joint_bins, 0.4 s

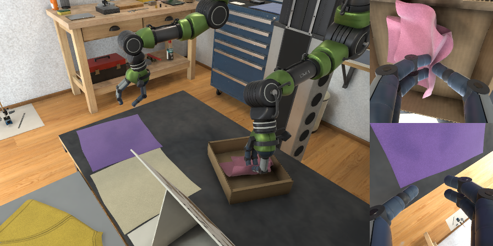R joints 2 9 76 2 -99 8, 551 -244 82, 43 -8 -90, 89 -16 44, 38, tips 0 -28 145, 12 27 147, -12 26 147. L joints 1 -18 99 -30 -72 -102, 344 259 51, -5 -15 -99, 31 94 -16, 0, tips 0 9 142, 12 -8 145, -12 -8 145. Torso joints 820. Base. Camera 826 645 617, -43 -70 -58, -86 51 1

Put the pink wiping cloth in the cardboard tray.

128 128 128 128 128 128 76 128 128 128 128 128 128 128 128 128 129 130 119 115 135 136 0 128 128 128 128 128 128 128 128 128 128 128 128 128
